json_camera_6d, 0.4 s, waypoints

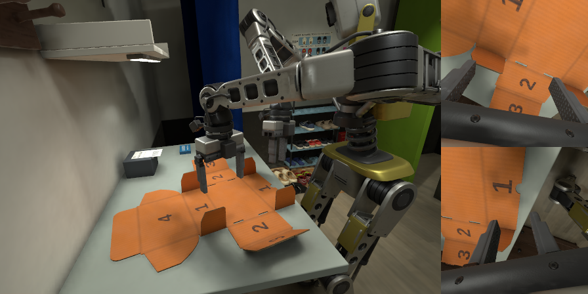R 184 36 704, -2 99 17, 76 -10 64, 42. L 6 84 557, 7 93 36, 83 -25 50, 102. Base. Camera 412, -7 -93 -36
{"right": {"position": [0.184, 0.036, 0.704], "rotation": [-0.649, -0.141, 0.747, 0.760, -0.096, 0.642], "gripper": 0.042}, "left": {"position": [0.006, 0.084, 0.557], "rotation": [-0.556, -0.267, 0.787, 0.829, -0.255, 0.499], "gripper": 0.102}, "base": [0.000, 0.000, 0.000]}

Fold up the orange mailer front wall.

{"right": {"position": [0.250, 0.098, 0.668], "rotation": [-0.378, -0.055, 0.924, 0.923, 0.050, 0.381], "gripper": 0.042}, "left": {"position": [0.000, 0.153, 0.585], "rotation": [-0.383, -0.316, 0.868, 0.922, -0.190, 0.337], "gripper": 0.110}, "base": [0.000, 0.000, 0.000]}
